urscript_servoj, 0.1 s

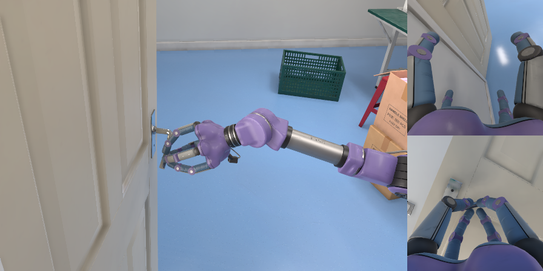R joints 3 45 104 -147 50 96, 705 -433 990, 85 15 -50, -1 96 28, 17, tips 0 -19 179, 18 0 179, 0 17 179, -18 1 179. L joints -35 49 97 139 -46 16, 401 345 746, 55 -69 -47, -64 -71 29, 195, tips 0 110 179, 110 0 179, 0 -110 179, -110 0 179. Camera 326 428 1670, 27 -80 -54, -94 -35 6
servoj([0.0534, 0.7821, 1.8192, -2.5658, 0.8719, 1.6797]) # right
rq_move(233) # right
set_thumb([0.000, -0.019, 0.179]) # right
set_index([0.018, 0.000, 0.179]) # right
set_middle([0.000, 0.017, 0.179]) # right
set_ring([-0.018, 0.001, 0.179]) # right
servoj([-0.6158, 0.8475, 1.6861, 2.4267, -0.8010, 0.2822]) # left
rq_move(0) # left
set_thumb([0.000, 0.110, 0.179]) # left
set_index([0.110, 0.000, 0.179]) # left
set_middle([0.000, -0.110, 0.179]) # left
set_ring([-0.110, 0.000, 0.179]) # left

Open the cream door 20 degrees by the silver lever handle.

servoj([0.0825, 0.8420, 1.8037, -2.4157, 0.9467, 1.7272]) # right
rq_move(235) # right
set_thumb([0.000, -0.018, 0.179]) # right
set_index([0.017, 0.001, 0.179]) # right
set_middle([0.000, 0.018, 0.179]) # right
set_ring([-0.009, -0.016, 0.173]) # right
servoj([-0.6158, 0.8474, 1.6873, 2.4238, -0.7996, 0.2842]) # left
